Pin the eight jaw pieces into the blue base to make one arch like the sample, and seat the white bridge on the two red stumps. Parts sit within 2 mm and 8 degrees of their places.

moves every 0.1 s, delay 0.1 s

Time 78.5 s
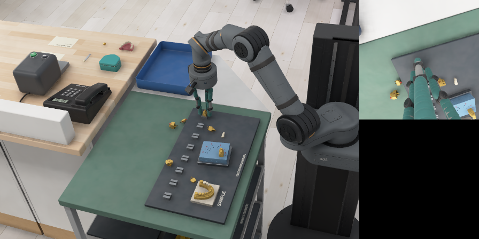C542 R499809599500600500599500513028e538713561

hold
R500500500500500500496
hold
R500500500500500500490
hold
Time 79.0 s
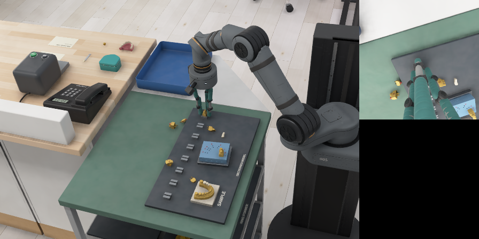C542 R499810599500600500599500513024e537713561

hold
hold
R500500500500500500496
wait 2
R500491500500500500492
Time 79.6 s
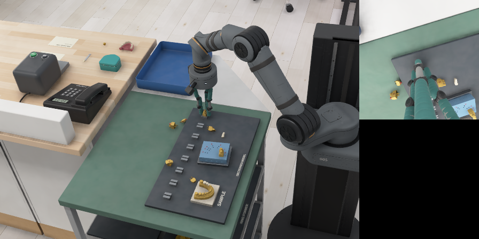C542 R499810599500600500599500513020e537713561

R500482499
R502473493500498500500
R504469484499494500504
R507479468499489499500
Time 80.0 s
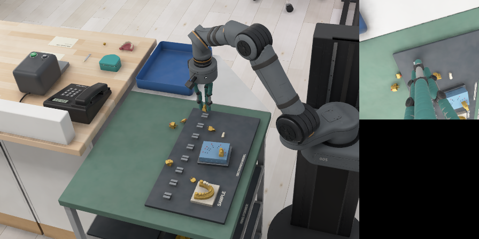C542 R500800597499600500599501515020e539710559

R510492454498484499500
R511499446498482499500
R512501446497482499500
R512502447497481499500
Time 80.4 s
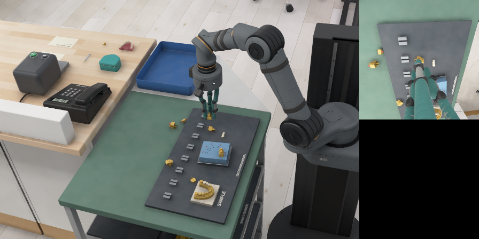C542 R504797577500600498592501538020e546704546

R512502447497481500500
R511502447497482500500
R510504452497484500500
R506507470498490500500
